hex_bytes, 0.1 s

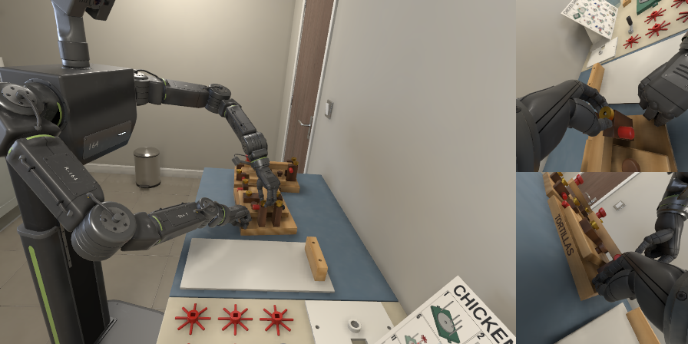R 7 572 826, 46 86 20, 53 -45 72, 0, tips 14 41 100, 22 47 107, 4 35 101, -9 35 51, -18 34 46. L 69 487 852, 0 100 0, -66 0 75, 15, tips 11 -26 104, 20 -54 105, 6 -53 104, -9 -36 47, -18 -35 42. Base. Camera 1469, 4 41 91, 100 -10 0

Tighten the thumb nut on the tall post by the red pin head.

800800800800800800FFF8008008008008008008008008008008008008008008008018058007FE7F98F5FFF800800800800800800800800800800800800800800800800800800
